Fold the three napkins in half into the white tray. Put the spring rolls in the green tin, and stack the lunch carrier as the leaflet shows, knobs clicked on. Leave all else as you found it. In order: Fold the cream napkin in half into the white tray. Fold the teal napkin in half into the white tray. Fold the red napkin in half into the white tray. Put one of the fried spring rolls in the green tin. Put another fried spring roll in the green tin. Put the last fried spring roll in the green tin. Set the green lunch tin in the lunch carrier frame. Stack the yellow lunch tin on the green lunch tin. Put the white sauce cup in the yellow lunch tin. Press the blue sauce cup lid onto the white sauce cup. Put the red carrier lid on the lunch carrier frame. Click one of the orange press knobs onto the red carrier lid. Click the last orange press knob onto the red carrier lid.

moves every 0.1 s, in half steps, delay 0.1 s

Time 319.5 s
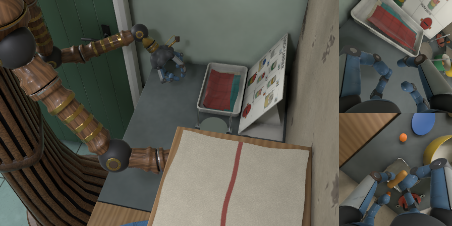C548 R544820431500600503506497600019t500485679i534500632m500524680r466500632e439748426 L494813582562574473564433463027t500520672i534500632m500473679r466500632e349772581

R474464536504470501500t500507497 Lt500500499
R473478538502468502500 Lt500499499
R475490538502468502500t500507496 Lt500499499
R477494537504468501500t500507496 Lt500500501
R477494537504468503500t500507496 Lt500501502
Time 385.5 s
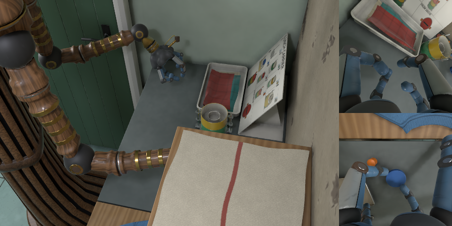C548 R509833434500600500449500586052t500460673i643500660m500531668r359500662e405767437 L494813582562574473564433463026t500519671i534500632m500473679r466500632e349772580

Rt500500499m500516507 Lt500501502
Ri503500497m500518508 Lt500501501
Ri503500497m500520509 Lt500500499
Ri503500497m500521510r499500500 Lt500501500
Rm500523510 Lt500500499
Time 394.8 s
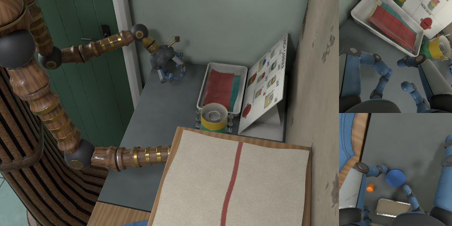C548 R508832436500600501557499582072t500455678i646500657m500546679r354500657e404768443 L494813582562574473564433463026t500519671i534500632m500473679r466500632e349772580

Rt500499501 Lt500499499
Rt500500499m500499499 Lt500499500
R496504501t500501499m500498500 Lt500500501
R496506501t500510496i496500503m500485495r504500503 Lt500501502
R496508501t500519493i493500506m500473489r507500506 Lt500501501
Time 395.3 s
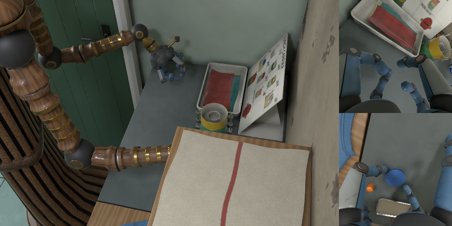C548 R508832436501600500557499582071t500455678i646500657m500545678r354500657e404768443 L494813582562574473564433463026t500519671i534500632m500473679r466500632e349772580

R496510499t500520491i492500506m500468485r508500506 Lt500500499
R498506500t500511495i492500506m500482492r508500506 Lt500501500
Rt500508496i492500506m500487494r508500506 Lt500500499
Ri492500505r508500505 Lt500499499
R498506500t500507497i492500505m499489495r508500505 Lt500499499
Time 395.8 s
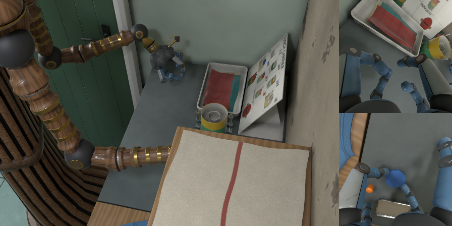C548 R508833436500600500557500582053t500463674i634500667m500536675r366500667e404768443 L494813582562574473564433463027t500520671i534500632m500473679r466500632e349772580

Ri492500505r508500505 Lt500500501
Rt500506497i493500504m499490496r508500505 Lt500501502
Rt500505498i493500504m499491497r508500505
Rt500504499i493500504m499493498r509500504 Lt500500499
R496506501t500504499i494500503m499495498r507500503 Lt500501500
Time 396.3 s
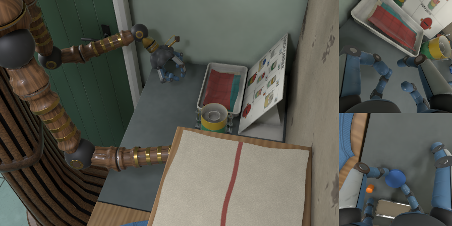C548 R508833436500600500557500582054t500463674i623500673m500536674r378500674e404768443 L494813582562574473564433463027t500520672i534500632m500473679r466500632e349772580

R496508501t500503499i494500503r505500502 Lt500500499
R498510500m500496499 Lt500499499
Rt500502500 Lt500499499
R498512500 Lt500500501
Rm500496500 Lt500501502
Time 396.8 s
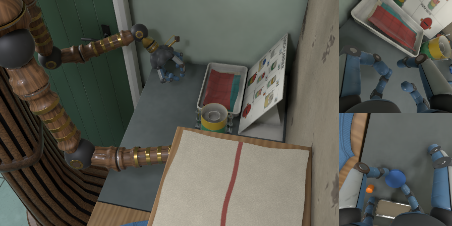C548 R508833436500600499557500582054t500463674i618500676m500536674r383500676e404768443 L494813582562574473564433463026t500519671i534500632m500473679r466500632e349772580

Rm500496499 Lt500501501
Lt500500499
Lt500501500
Lt500500499
Lt500499499
hold
R498510500 Lt500500501
R498508500 Lt500501502
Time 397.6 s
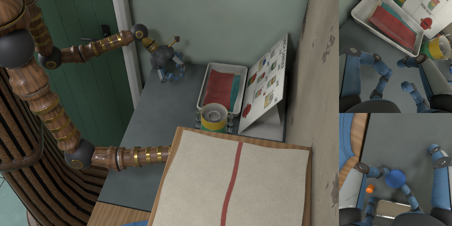C548 R508834436500600499557501582054t500463674i618500676m500536674r383500676e404768443 L494813582562574473564433463026t500519671i534500632m500473679r466500632e349772580

R496504501 Lt500501501
R496502501 Lt500500499
R498500500 Lt500501500
R498496500t500502499m500495498 Lt500500499
R496494501 Lt500499499
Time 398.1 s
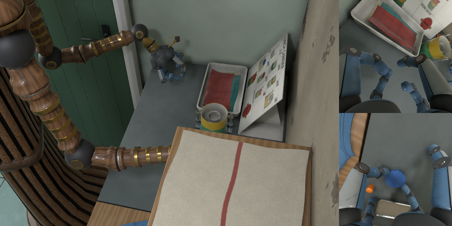C548 R508833436500600500557501582055t500463674i617500676m500537674r383500676e404768443 L494813582562574473564433463027t500520672i534500632m500473679r466500632e349772580

R496492501t500503498
R498492500 Lt500500501
R498492502 Lt500501502
R498492502 Lt500501501
Lt500500499
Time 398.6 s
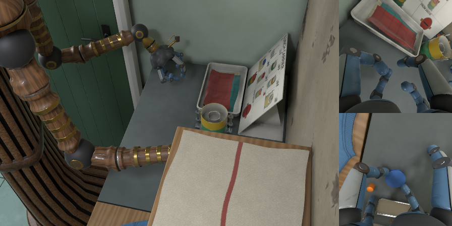C548 R508832436500600500557500582055t500462674i616500677m500537674r384500677e404768443 L494813582562574473564433463027t500520672i534500632m500473679r466500632e349772580

Lt500500499
hold
Lt500499499
R498496502
R499492506 Lt500500501
R502488512 Lt500501502
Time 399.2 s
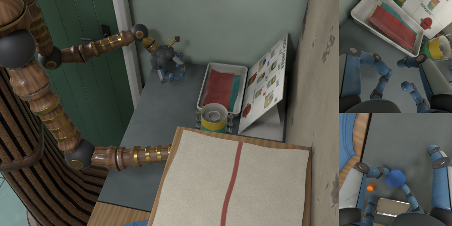C548 R508831436500600500557500582055t500462674i616500677m500537674r384500677e404768443 L494813582562574473564433463026t500519671i534500632m500473679r466500632e349772580

R502484518 Lt500501501
R503482524 Lt500500499
R504482528 Lt500500499
R506484533e513494492
R507486539 Lt500499499
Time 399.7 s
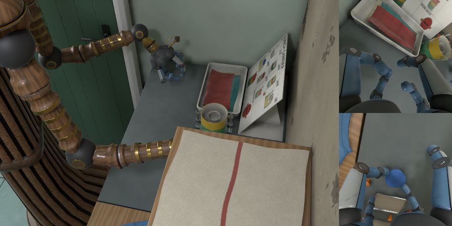C548 R509828441500600500557500582055t500462674i616500677m500537674r384500677e405768443 L494813582562574473564433463027t500520671i534500632m500473679r466500632e349772580

R510490543 Lt500499500
R511492551 Lt500500501
R511492555 Lt500501502
R512492559 Lt500501501
R514490561 Lt500500499
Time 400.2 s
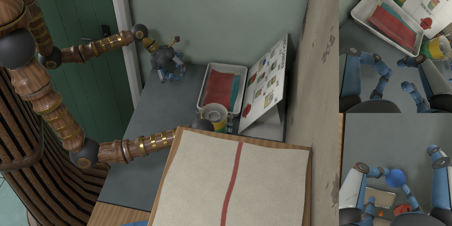C548 R512825454500600500557500582055t500462674i616500677m500537674r384500677e409767443 L494813582562574473564433463027t500520672i534500632m500473679r466500632e349772580

R514490563 Lt500501500
R514486563 Lt500500499
R512478559 Lt500499499
R512468557
R511458555m500495497 Lt500500501
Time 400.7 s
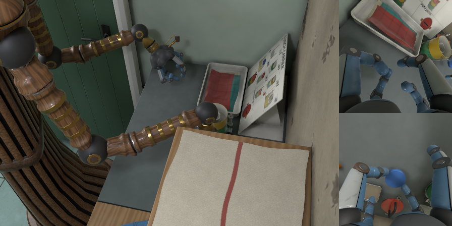C548 R517822470500600499557501582055t500462674i616500677m500537674r384500677e417764444 L494813582562574473564433463027t500520671i534500632m500473679r466500632e349772580

R511450553 Lt500501502
R511446551e544482496 Lt500501501
R511448551t500504498
R513454551
R511462555 Lt500500499
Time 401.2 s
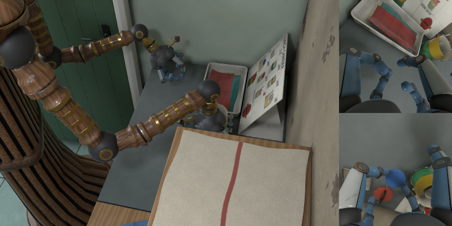C548 R521809485500600499557500582055t500462674i616500677m500536673r384500677e427760445 L494813582562574473564433463027t500520672i534500632m500473679r466500632e349772580

R512472557
R512478557 Lt500499499
R512482559 Lt500500501
R512484557
R511490553
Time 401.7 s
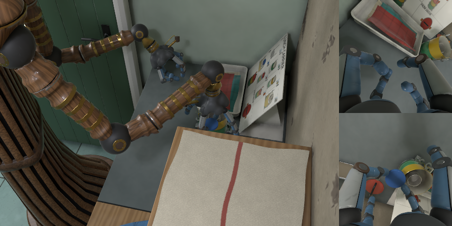C548 R525802501500600499557501582055t500462674i616500677m500537673r384500677e437755449 L494813582562574473564433463027t500519671i534500632m500473679r466500632e349772580

R513496551 Lt500500499
R511502551 Lt500501500
R510506543 Lt500500499
R506508533 Lt500499499
R503510524
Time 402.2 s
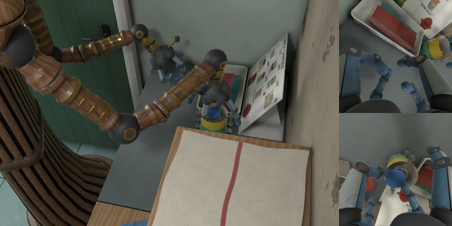C548 R528802515500600499557501582055t500462674i616500677m500537673r384500677e445751456 L494813582562574473564433463027t500520672i534500632m500473679r466500632e349772580

R500516514 Lt500500501
R499516506 Lt500501502
R500514502 Lt500501501
R500510502
hold
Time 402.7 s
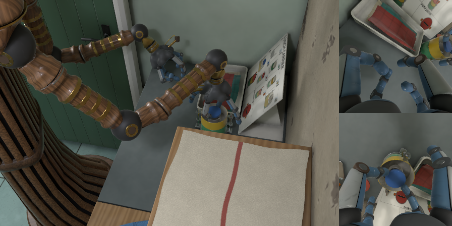C548 R529806519500600500557500582055t500462674i616500677m500537673r384500677e446750458 L494813582562574473564433463027t500520673i534500632m500473679r466500632e349772580

Lt500500499
hold
Lt500499499
Lt500500501
hold
R498498498
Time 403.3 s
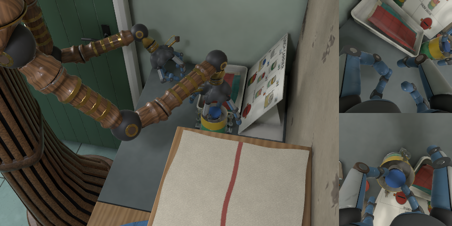C548 R529806519500600500557500582055t500462674i616500677m500537673r384500677e445750458 L494813582562574473564433463027t500520672i534500632m500473679r466500632e349772580

Lt500500499
Lt500501500
Lt500500499
Lt500499499
R498500498t500504498
R498502498 Lt500500501
R498506498 Lt500501502
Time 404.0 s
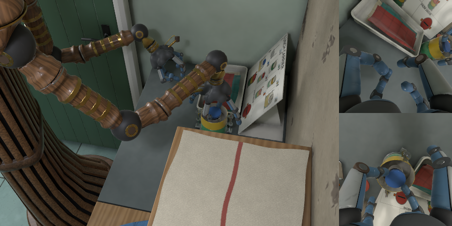C548 R529807519500600500557500582055t500462674i616500677m500537673r384500677e445750458 L494813582562574473564433463026t500519671i534500632m500473679r466500632e349772581

R498506500 Lt500501501
R498506500
hold
Lt500500499
hold
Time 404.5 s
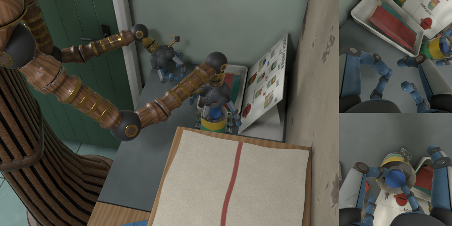C548 R529808519500600500557500582055t500462673i616500677m500537673r384500677e445751458 L494813582562574473564433463027t500520672i534500632m500473679r466500632e349772581

Lt500499499
Rt500502499m500497499 Lt500500501
Rt500501500m500499500
Rt500500501m500500501
Rt500499501m500501501 Lt500500499
Rt500500501m500500501 Lt500501500
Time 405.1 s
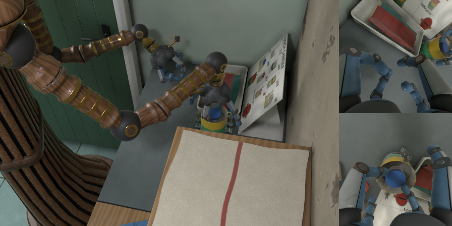C548 R529808519500600500557500582057t500462674i616500677m500538674r384500677e445751458 L494813582562574473564433463027t500520672i534500632m500473679r466500632e349772580

Lt500500499
Lt500499499
Rt500498502m500502503
Lt500500501
Rt500498502i505500497m500503502r495500497 Lt500501502
Rt500497501i516500492m500503501r483500491 Lt500501501
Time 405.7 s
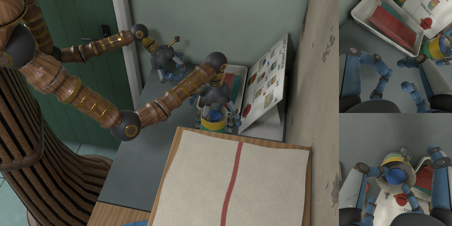C548 R529808519500600500557500582061t500460677i616500677m500540677r384500677e445751458 L494813582562574473564433463026t500519671i534500632m500473679r466500632e349772581

Rt500496501i517500490m500504501r479500488
Rt500496501i520500487m500504501r484500490
Rm500504501r488500492 Lt500500499
Rt500497501m500505501
Lt500499499
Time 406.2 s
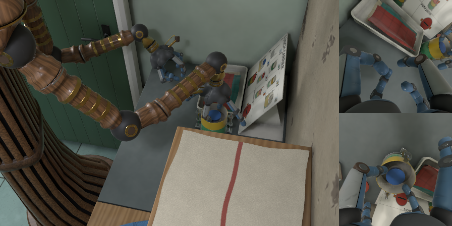C548 R529808519500600500557500582066t500457678i639500663m500542678r361500664e445751458 L494813582562574473564433463027t500520672i534500632m500473679r466500632e349772580

R498498500m500506501 Lt500500501
R498490500t500496502m499506502
R498480498
R498474498m500505501 Lt500500499
R498474500t500500499i502500499m501500500r497500497 Lt500501500
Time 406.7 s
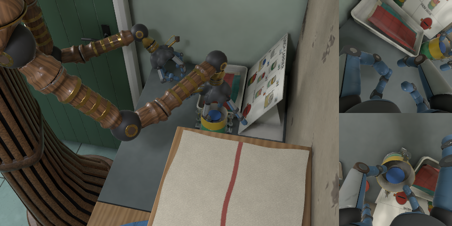C548 R529806519500600500557500582074t500453679i641500661m500547679r359500662e445750458 L494813582562574473564433463027t500520672i534500632m500473679r466500632e349772580

R498482500t500501499i503500498m500498499r496500496 Lt500500499
Ri503500498r495500496 Lt500499499
hold
Ri501500499m500499500 Lt500500501
Rt500507502i504500496m500495501r496500496 Lt500501502
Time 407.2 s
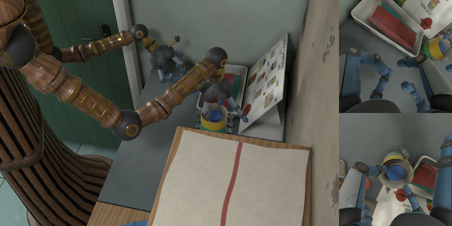C548 R529803519500600500557500582074t500454679i644500659m500547679r356500659e446750458 L494813582562574473564433463026t500519671i534500632m500473679r466500632e349772581

Ri500500499r505500504 Lt500501501
Rt500507502i490500508m500495501r510500509
Rt500507502i490500508m500495501r510500508
Rt500507502i489500508m500495501r511500508 Lt500500499
Rt500507501i489500507m500495501r511500508
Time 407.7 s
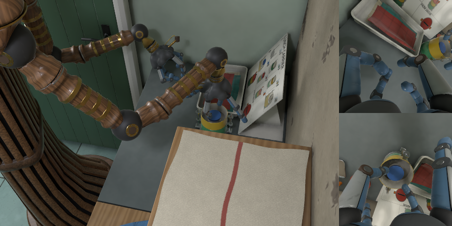C548 R529803519500600500557500582059t500462682i634500668m500541680r362500664e446750458 L494813582562574473564433463027t500520672i534500632m500473679r466500632e349772581

Rt500508501i489500507m500495501r511500507 Lt500499499
Rt500510499i488500506m500495501r512500507 Lt500500501
Rt500512497i488500506m500495500r512500507
Rt500513496i488500506m500495500r512500506
Ri488500505m500495500r512500506 Lt500500499
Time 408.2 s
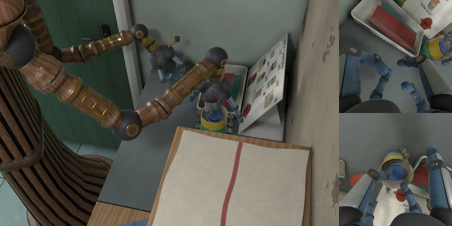C548 R529803519500600500557500582038t500477682i614500679m500534682r379500675e446750458 L494813582562574473564433463027t500520672i534500632m500473679r466500632e349772581

Ri487500505m500495500r512500505 Lt500501500
Ri487500504m500495500r512500505 Lt500500499
R496500499502500500500i487500504m500495500r513500504 Lt500499499
R493508491507500495500i487500503m500494500r513500504
R490514487509500493500i487500503m500493499r513500503 Lt500500501
